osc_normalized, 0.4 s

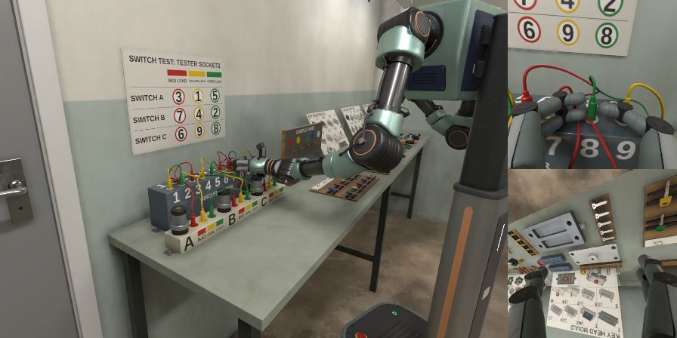R 427 -294 223, 42 -15 -89, -6 98 -19, 126, tips 0 -75 146, 12 74 147, -12 74 147. L 520 484 148, 93 36 0, 36 -93 2, 17, tips 0 18 129, 12 -16 130, -12 -16 130. Base. Camera -403 1021 420, 80 -54 -28, -56 -83 1

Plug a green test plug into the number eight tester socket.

[-0.002, -0.001, 0.001, 0.000, 0.000, 0.000, -1.00, 0.000, 0.000, 0.000, 0.000, 0.000, 0.000, 0.000, 0.000, 0.000, -0.002, 0.000, 0.002, 0.000, 0.000, 0.000, 0.51, 0.000, 0.019, 0.002, 0.000, 0.000, 0.000, 0.000, -0.012, -0.001, 0.000, 0.000, 0.000]
